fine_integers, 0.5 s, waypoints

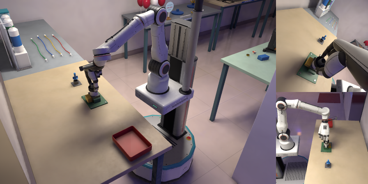R 515 -104 105, -1 1 -100, -12 -99 -1, 31, tips 23 29 177, 20 101 178, 9 62 91, -14 59 81, -31 59 73. Base. Camera 1058 938 866, -54 -62 -57, -76 65 1
51465,-10387,10465,-31224,1933,185,3149,2269,2911,17656,2043,10148,17780,925,6233,9083,-1439,5869,8096,-3094,5887,7301,0,0,0

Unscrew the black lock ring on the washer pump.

51227,-10451,10444,-29219,-11363,57,1687,2318,6155,16852,2514,6975,16912,925,6356,8924,-1433,6059,7951,-3033,5886,7259,-10,7,0
